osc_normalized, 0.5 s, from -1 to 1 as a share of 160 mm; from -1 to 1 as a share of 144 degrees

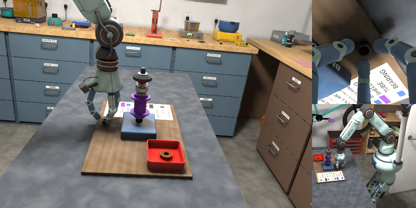R 458 113 896, -1 0 -100, -50 86 1, 30, tips 0 -23 147, 20 12 147, -20 11 147. Base. Camera 606 -622 1271, 0 92 -40, 99 4 9

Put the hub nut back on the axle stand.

[-0.002, 0.001, -0.047, 0.000, 0.000, 0.000, 0.96, 0.000, 0.058, 0.000, -0.054, -0.033, 0.000, 0.050, -0.028, -0.003, 0.000, 0.000, 0.000]
